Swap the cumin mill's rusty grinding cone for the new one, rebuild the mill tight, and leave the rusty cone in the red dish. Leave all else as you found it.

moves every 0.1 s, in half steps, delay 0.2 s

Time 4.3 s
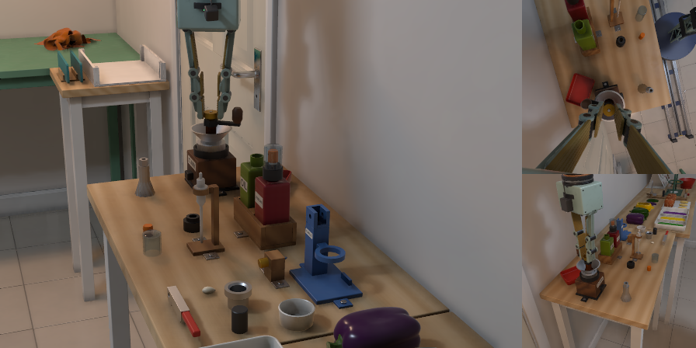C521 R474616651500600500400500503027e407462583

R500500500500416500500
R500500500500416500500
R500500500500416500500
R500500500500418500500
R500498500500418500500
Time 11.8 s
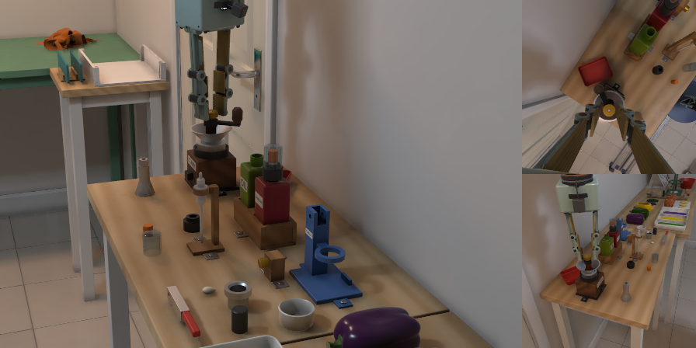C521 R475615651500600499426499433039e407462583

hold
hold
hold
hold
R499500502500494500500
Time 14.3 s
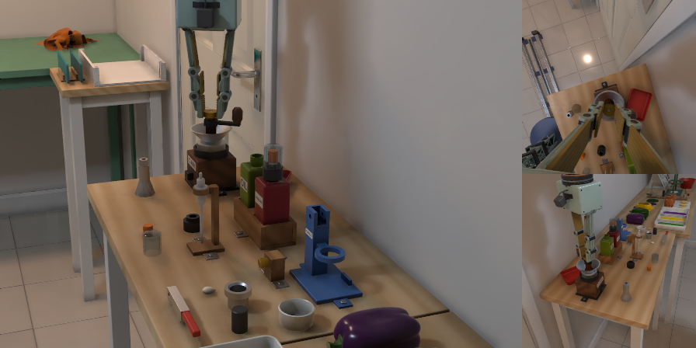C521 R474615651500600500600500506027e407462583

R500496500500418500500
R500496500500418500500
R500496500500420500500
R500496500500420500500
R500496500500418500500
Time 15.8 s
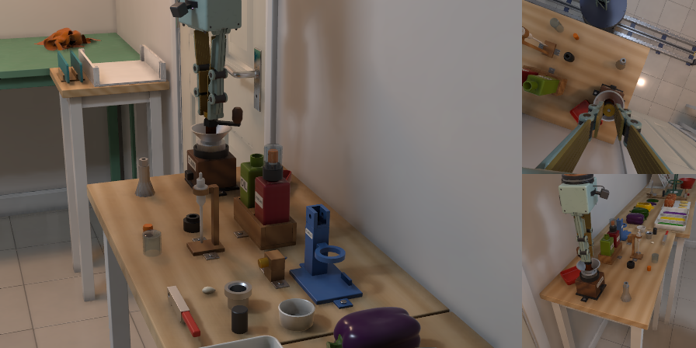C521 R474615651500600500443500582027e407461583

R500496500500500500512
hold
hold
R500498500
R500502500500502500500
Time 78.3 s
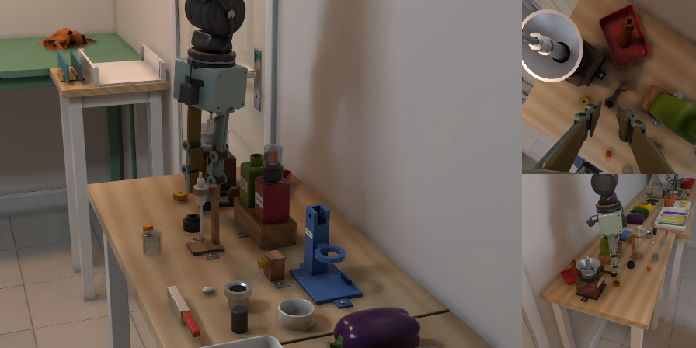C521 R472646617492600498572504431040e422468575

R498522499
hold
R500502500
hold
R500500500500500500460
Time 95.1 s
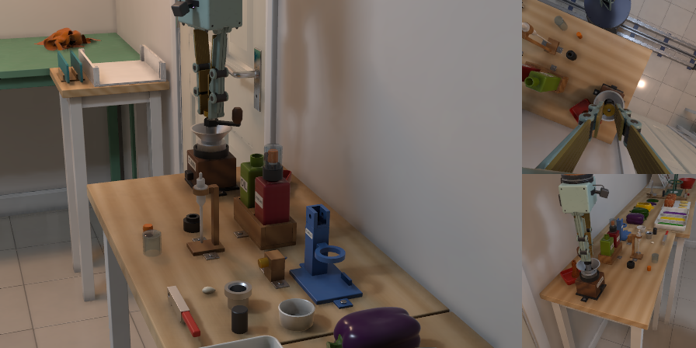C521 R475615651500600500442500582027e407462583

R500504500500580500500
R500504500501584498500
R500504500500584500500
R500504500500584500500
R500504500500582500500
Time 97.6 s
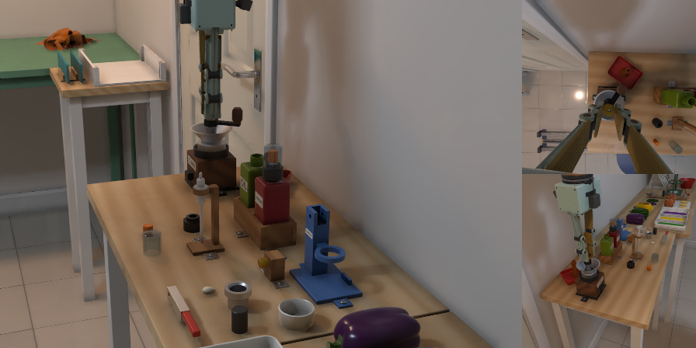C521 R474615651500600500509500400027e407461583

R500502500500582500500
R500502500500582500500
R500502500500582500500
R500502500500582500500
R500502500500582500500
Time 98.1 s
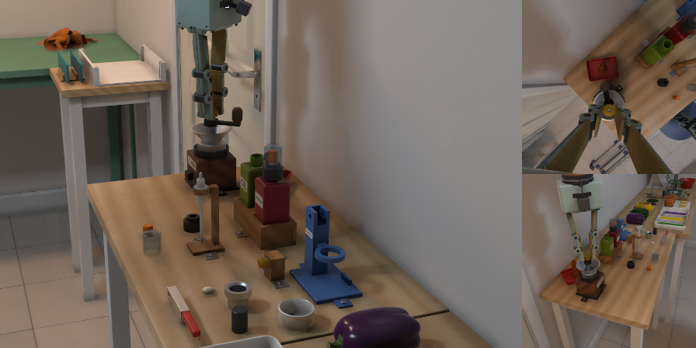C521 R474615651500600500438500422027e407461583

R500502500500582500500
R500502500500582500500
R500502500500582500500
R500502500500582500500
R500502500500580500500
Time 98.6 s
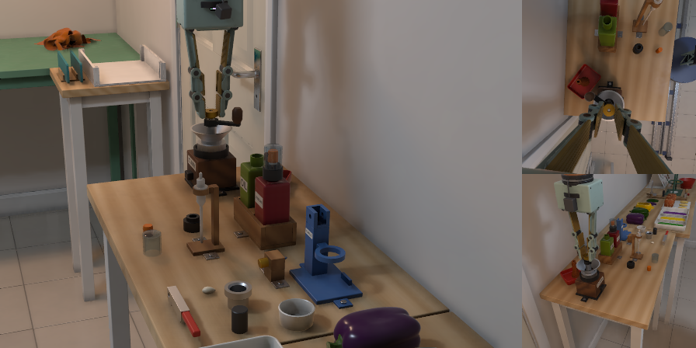C521 R474615651500600500402500479027e407462583

R500502500500582500500
R500502500500576500500
R500502500500548500500
hold
R500502500500502500500
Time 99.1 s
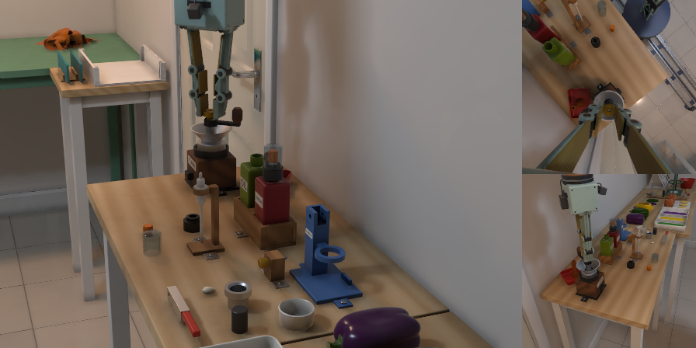C521 R475615651500600500416500554027e407462583

hold
R500502500500500500512
hold
hold
hold
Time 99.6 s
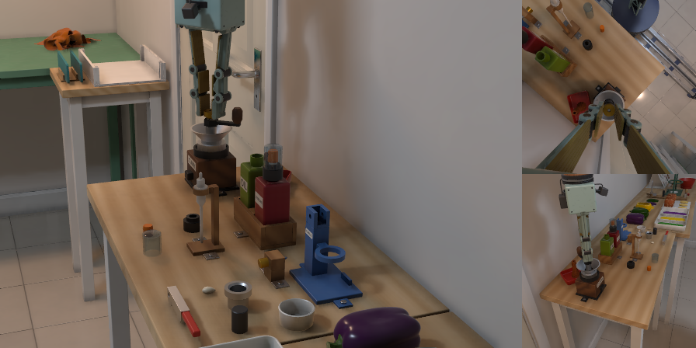C521 R475615651500600500418500558027e407462583

R500500500500492500500
R500500500500464500500
R500500500500434500500
R500500500500418500500
R500500500500416500500
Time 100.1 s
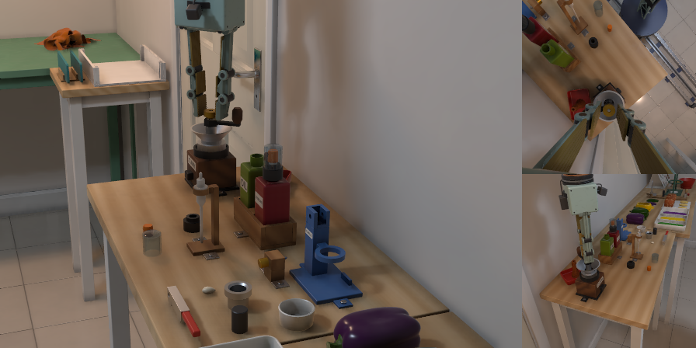C521 R475615651500600500409500542039e407462583

R500500500500416500500
R500500500500416500500
R500500500500416500500
R500500500500418500500
R500500500500418500500
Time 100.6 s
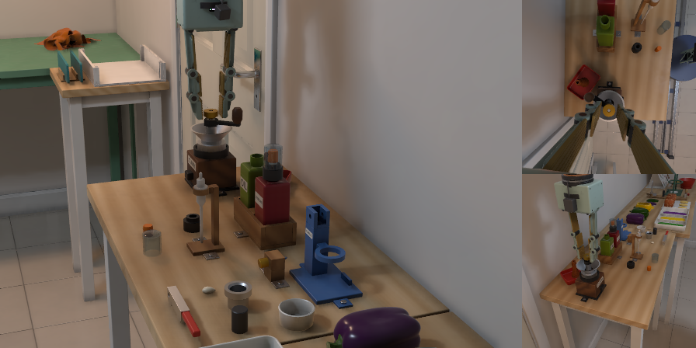C521 R475615651500600500409500459039e407462583

R500500500500416500500
R500500500500416500500
R500498500500416500500
R500498500500416500500
R500500500500418500500
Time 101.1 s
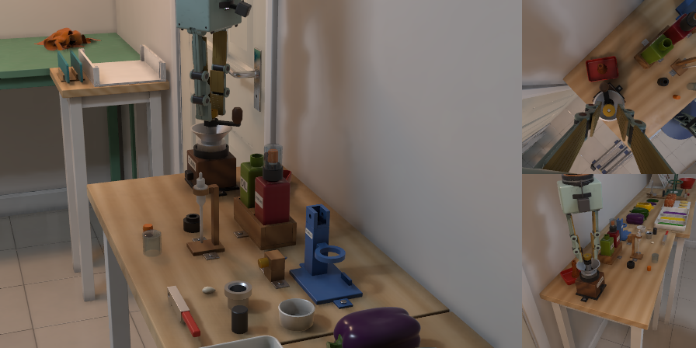C521 R474615651500600500463500407039e407462583

R500500500500418500500
R500500500500416500500
R500500500500416500500
R500500500500416500500
R500500500498416499500
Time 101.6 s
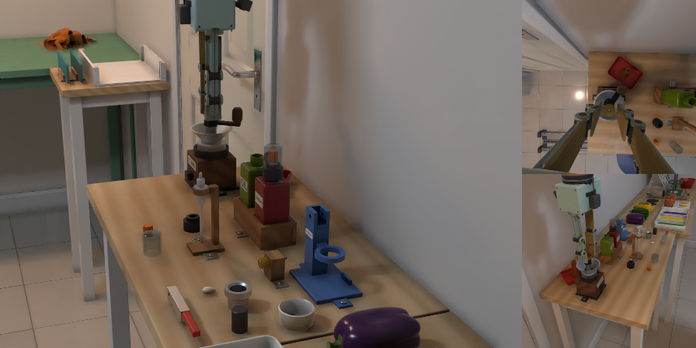C521 R474615651500600500539500408039e407461583

R500500500498418499500
R499500502500418500500
R500500500500416500500
R500500500500416500500
R500500500500416500500
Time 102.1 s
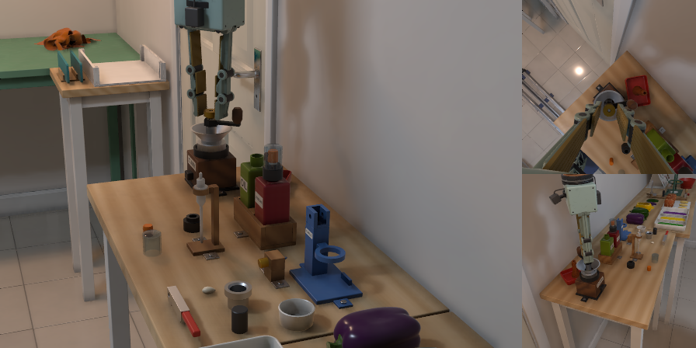C521 R474615651500600500592500462039e407462583

R500500500500418500500
R500500500500418500500
R500500500500416500500
R500500500500416500500
R500500500500416500500
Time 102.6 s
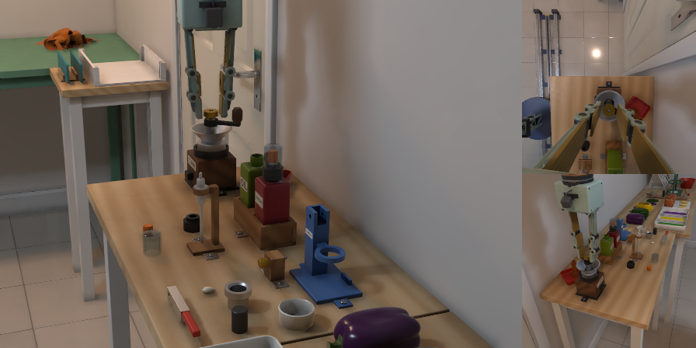C521 R474615651500600500595500530039e407462583

R500500500500422500500
R500500500500446500500
R500500500500472500461
R500500500500490500500
hold
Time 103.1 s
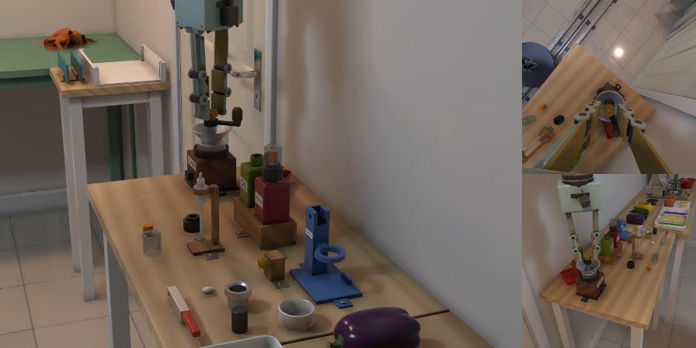C521 R474615651500600500558500582039e407462583

hold
hold
hold
R500500500500506500500
R500500500500534500500
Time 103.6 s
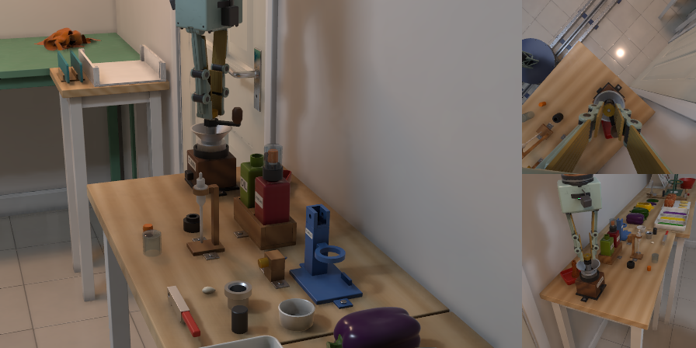C521 R474615651500600500557500582027e407462583

R500500500500564500500
R500500500500578500500
R500500500500580500500
R500500500500582500500
R500500500500582500500
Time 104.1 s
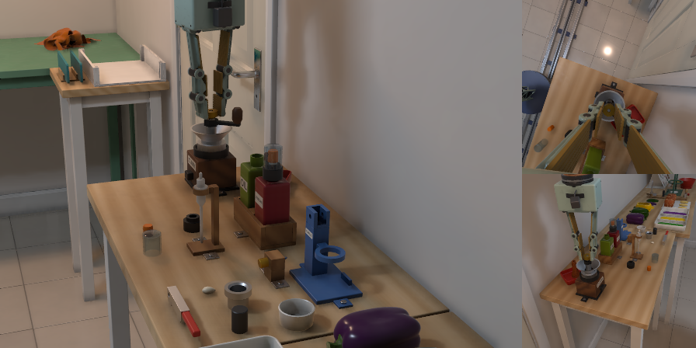C521 R474615651500600500588500548027e407462583

R500500500500582500500
R500500500500580500500
R500500500500580500500
R500500500500582500500
R500500500500582500500
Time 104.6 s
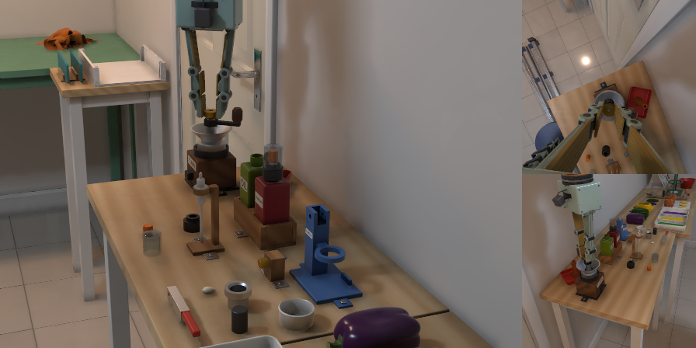C521 R475615651500600500597500475027e407462583

R500500500500582500500
R500500500500582500500
R500500500500580500500
R500500500500580500500
R500500500500582500500
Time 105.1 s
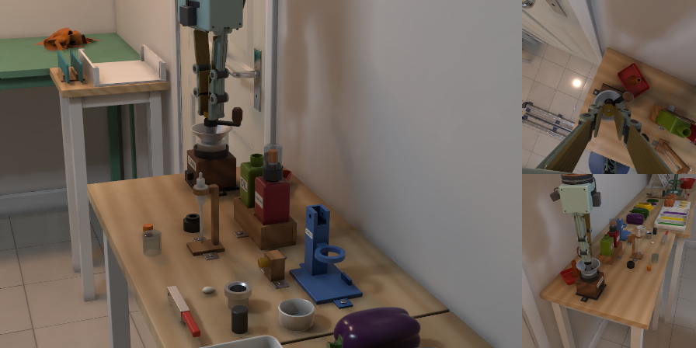C521 R475615651500600500553500415027e407462583

R500500500500582500500
R500500500500582500500
R500500500500582500500
R500500500500580500500
R500500500500580500500
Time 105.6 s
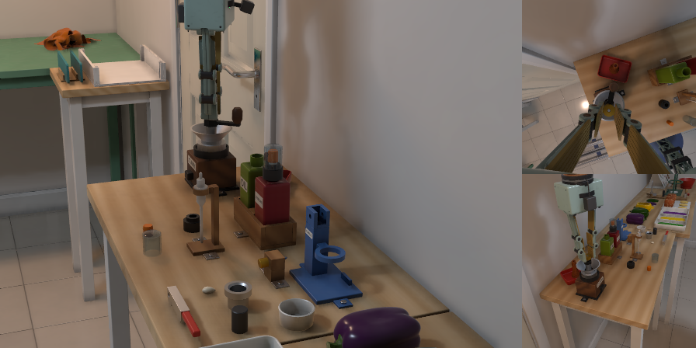C521 R475615651500600500480500402027e407462583

R500500500500582500500
R500500500500582500500
R500500500500582500500
R499500502500580500500
R499500502500580500500
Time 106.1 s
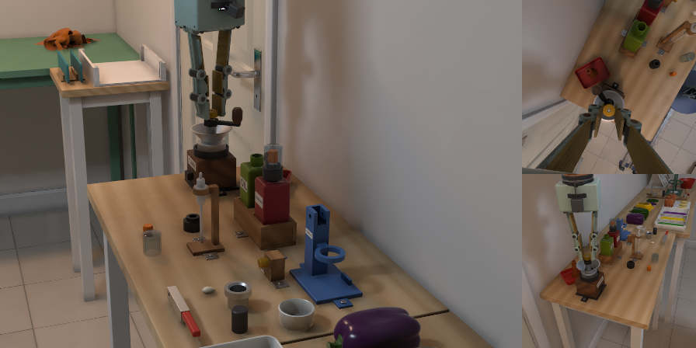C521 R475615651500600500414500449027e407462583

R500500500500582500500
R500500500500582500500
R500500500500580500500
R500500500500580500500
R500500500500580500500
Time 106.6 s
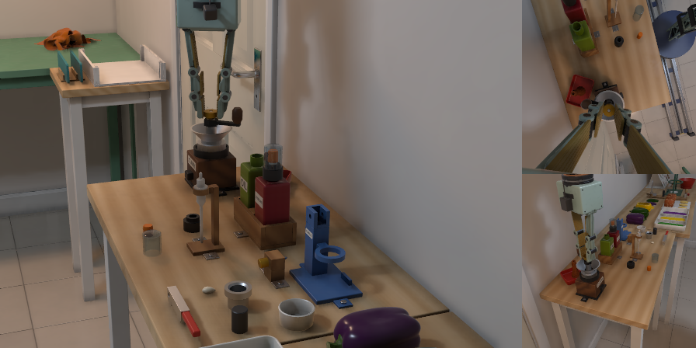C521 R474615651500600500401500514027e407462583

R499500502500554500500
R500500500500522500500
hold
hold
R500500500500500500512
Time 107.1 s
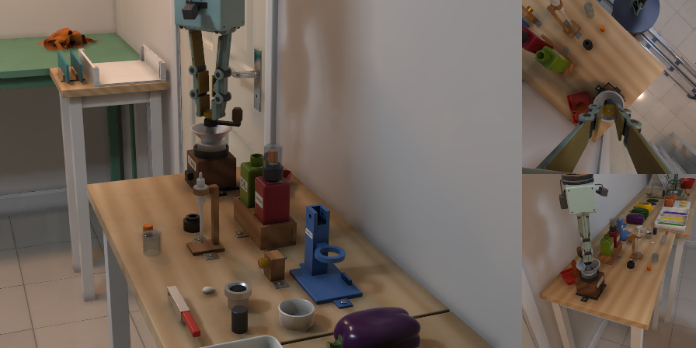C521 R474615651500600500418500557027e407462583

hold
hold
hold
R500500500500498500500
R500500500500472500500
R500500500500438500500
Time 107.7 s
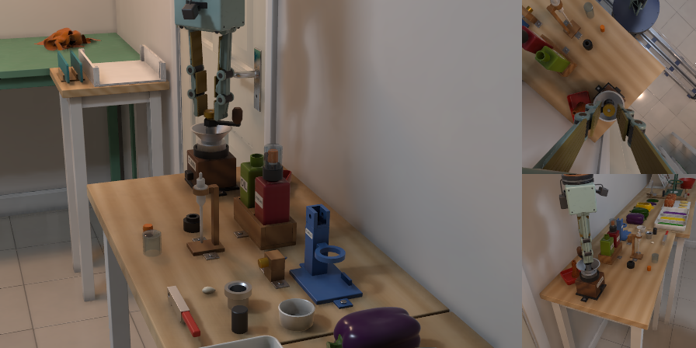C521 R474615651500600500418500557039e407462583

R500500500500420500500
R500500500500416500500
R500500500500416500500
R500500500500418500500
R500500500500418500500
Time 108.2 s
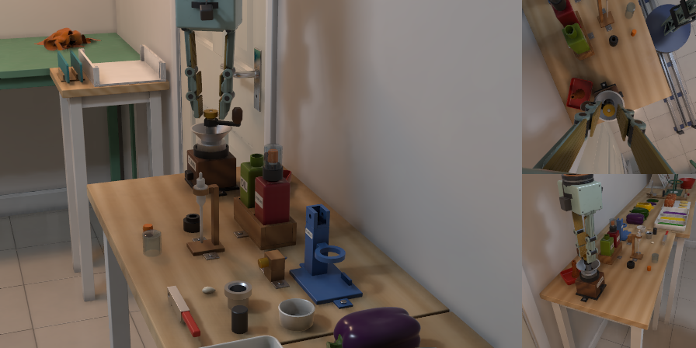C521 R474615651500600500400500508039e407462583

R500500500500416500500
R500500500500416500500
R500500500500416500500
R500500500500416500500
R500500500500416500500
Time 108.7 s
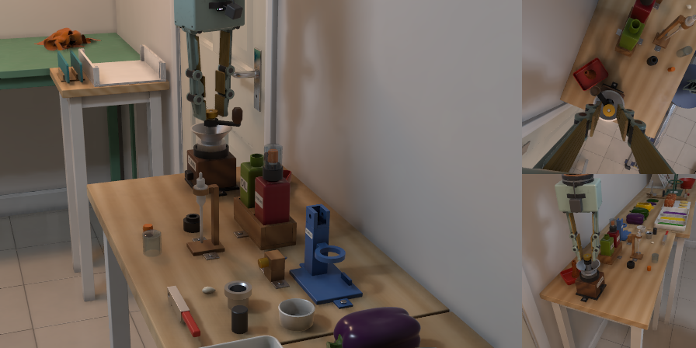C521 R474615651500600500423500436039e407462583

R500500500500418500500
R500500500500418500500
R500500500500416500500
R500500500500416500500
R500500500498418499500
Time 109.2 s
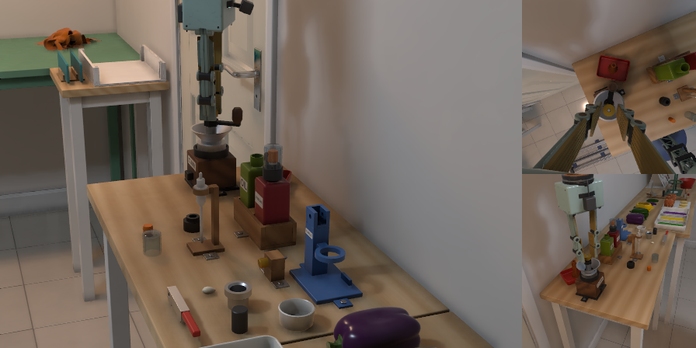C521 R474615651500600500498500400039e407462583

R500500500498416499500
R499500502500416500500
R500500500500416500500
R500500500500418500500
R500500500500418500500
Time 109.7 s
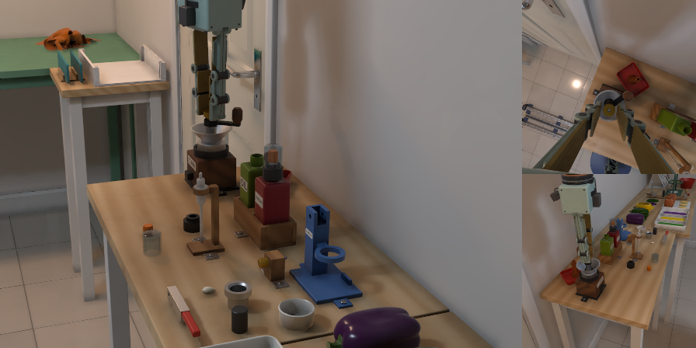C521 R474615651500600500563500422039e407462583

R502500501500416500500
R500500500500416500500
R500500500500416500500
R500500500500416500500
R500500500500418500500
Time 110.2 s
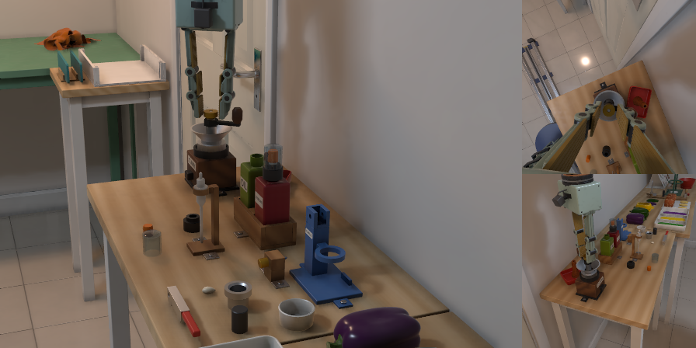C521 R475615651500600500599500489039e407462583

R500500500500418500500
R500500500500416500500
R500500500500418500500
R500500500500440500500
R500500500500468500461
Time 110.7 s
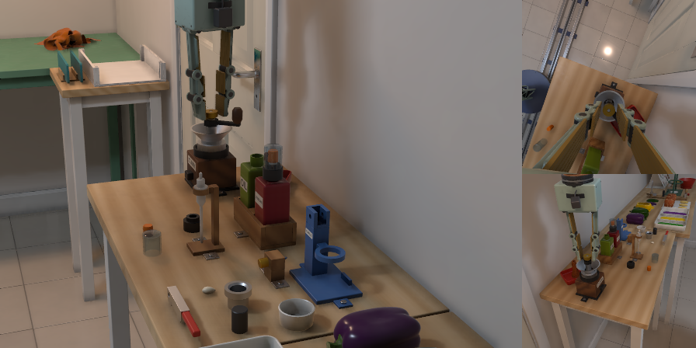C521 R475615651500600500579500562039e407462583

R500500500500488500500
hold
hold
hold
hold
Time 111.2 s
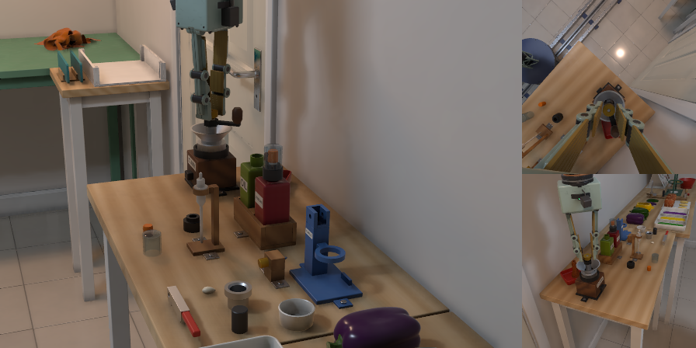C521 R474615651500600500557500582028e407462583

R500500500500502500500
R500500500500528500500
R500500500500560500500
R500500500500578500500
R500500500500580500500
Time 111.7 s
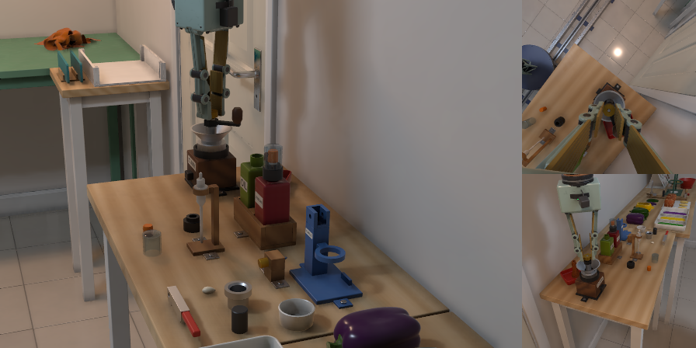C521 R474615651500600500573500568027e407462583

R500500500500580500500
R500500500500580500500
R500500500500582500500
R500500500500582500500
R500500500500582500500
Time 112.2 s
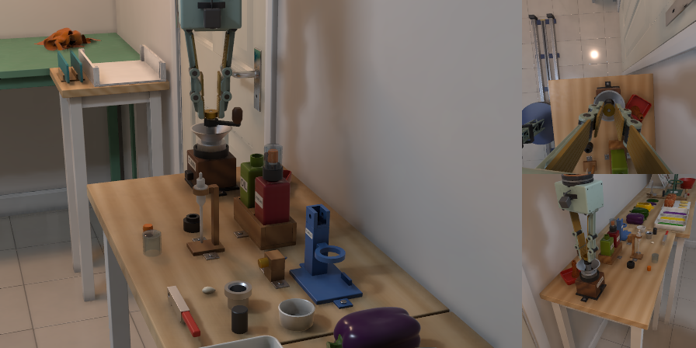C521 R474615651500600500600500500027e407462583

R500500500500580500500
R500500500500580500500
R500500500500582500500
R500500500500582500500
R500500500500582500500
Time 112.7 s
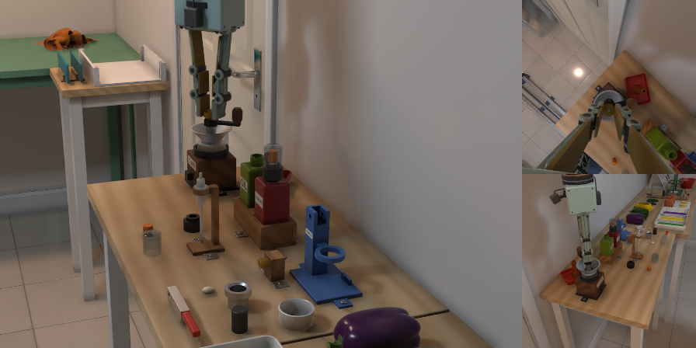C521 R475615651500600500578500437027e407462583

R500500500500580500500
R500500500500580500500
R500500500500582500500
R500500500500582500500
R500500500500582500500
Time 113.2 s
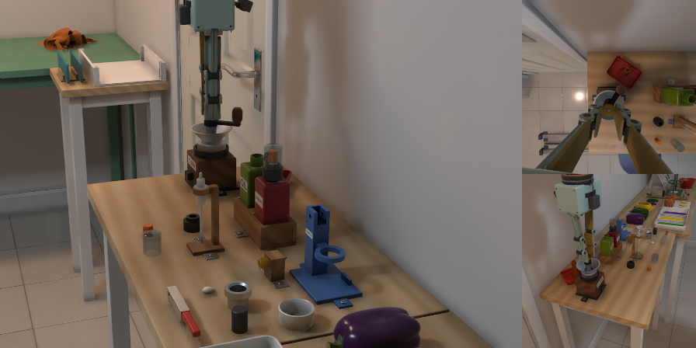C521 R475616651500600500514500401027e407462583

R500500500500582500500
R500500500500580500500
R500500500500580500500
R500500500500582500500
R500500500500582500500
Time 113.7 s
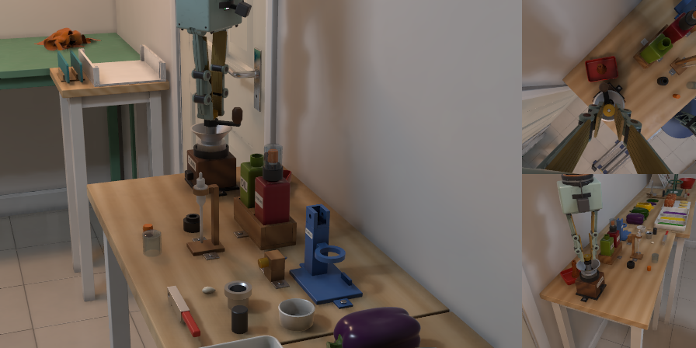C521 R475616651500600500442500418027e407462583

R500500500500580500500
R500500500500582500500
R500500500500582500500
R500500500500582500500
R500500500500580500500
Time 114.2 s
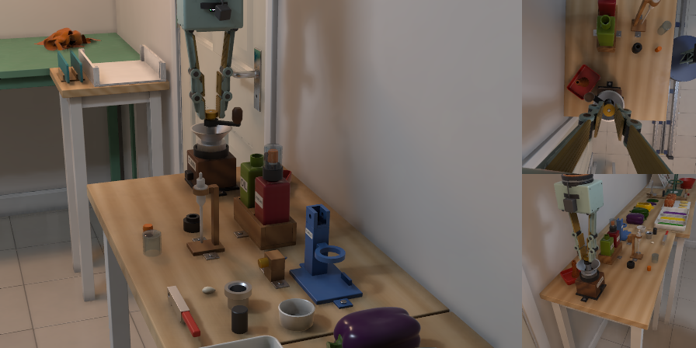C521 R475616651500600500401500488027e407462583

R500500500500580500500
R500500500500582500500
R500500500500560500500
R500500500500528500500
hold
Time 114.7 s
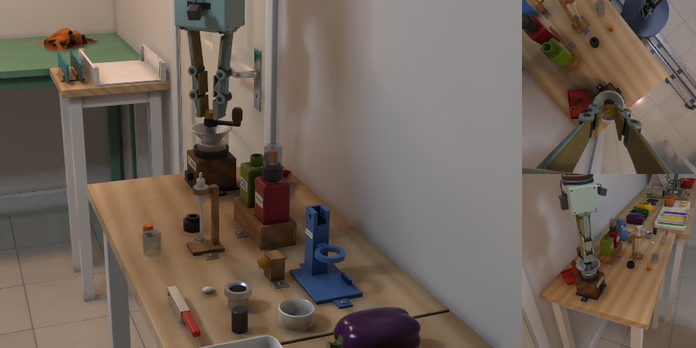C521 R474616651500600500416500555027e407462583

hold
R500500500500500500512
hold
hold
hold
hold
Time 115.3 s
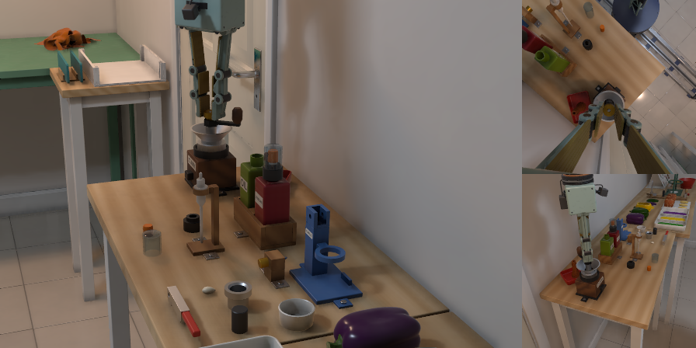C521 R474616651500600500418500557030e407462583

hold
R500500500500492500500
R500500500500462500500
R500500500500432500500
R500500500500418500500
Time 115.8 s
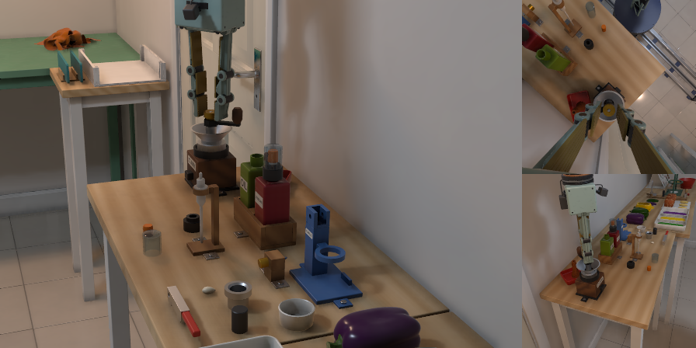C521 R475616651500600500412500547039e407462583

R500500500500416500500
R500500500500416500500
R500500500500416500500
R500500500500416500500
R500500500500416500500
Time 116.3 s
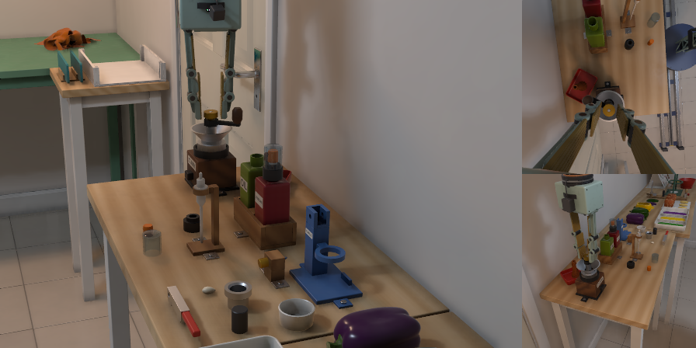C521 R475616651500600500402500480039e407462583

R500500500500418500500
R500500500500418500500
R500500500500416500500
R500500500500416500500
R500500500500416500500
